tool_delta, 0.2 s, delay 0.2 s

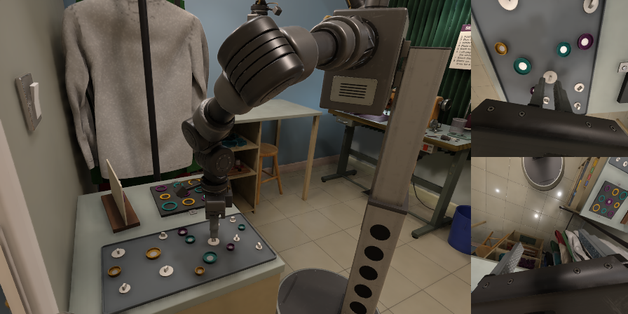R 88 16 1169, 0 100 0, -52 0 -86, 110. L -42 457 594, 0 100 0, -13 0 99, 18. Base. Camera 504, 1 38 92, 100 -3 0

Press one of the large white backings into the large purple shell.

R501500500 L500502518500500500500 B500500500
